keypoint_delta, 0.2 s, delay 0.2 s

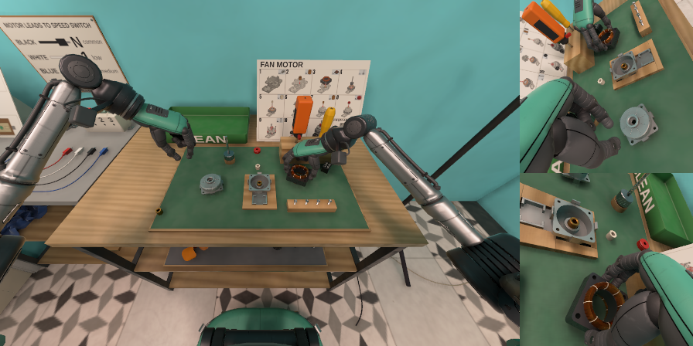R 129 413 381, 0 100 0, -88 0 47, 61, tips 15 10 124, 24 85 125, 6 85 125, -10 41 59, -21 40 54. L -201 301 339, 0 100 0, -97 0 -25, 4, tips 15 -33 124, 16 -61 126, 6 -44 74, -10 -40 66, -22 -39 59. Base. Head 0 39. Camera 455, 0 74 68, 100 0 0

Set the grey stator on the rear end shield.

R479468495489499512510500486t501523497i499487499m500489498r500501498l500502497 L500500500505500501496500499t500500500i500499499m500500500r500500500l500500501 B500500500
